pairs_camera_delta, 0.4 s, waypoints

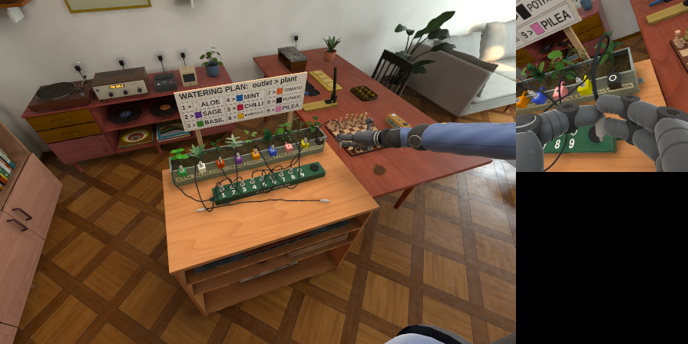R 389 -151 1101, -49 -9 87, 86 9 50, 0, tips 0 -14 159, 15 3 159, -15 13 161. Base. Camera 924, -1 -69 -73

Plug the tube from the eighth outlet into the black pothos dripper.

position x=-44 y=-71 z=+94 rotation rx=+24.2 ry=-3.4 rz=-5.5 thumb thumb_x=+0 thumb_y=+15 thumb_z=-10 index index_x=+0 index_y=-10 index_z=-7 middle middle_x=+0 middle_y=-14 middle_z=-8 | base forward=+0 left=+0 turn_left=+0.0
